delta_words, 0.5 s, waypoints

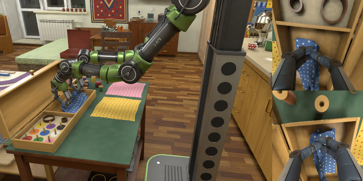R -368 548 1180, 0 100 0, 99 0 -14, 0, tips 0 2 139, 12 10 145, -12 11 145. L -400 549 1000, 1 100 0, -99 1 14, 0, tips 0 -10 139, 12 -18 145, -12 -19 145. Base. Camera 1371, 1 42 91, 100 -1 0

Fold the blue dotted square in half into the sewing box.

R left 29 down 26 away 4 tipaway 0t500515490i500481491m500482491 L left 29 down 25 away 4 ccw 1 tipleft 1t500483488i500519493m500519493 B500500500
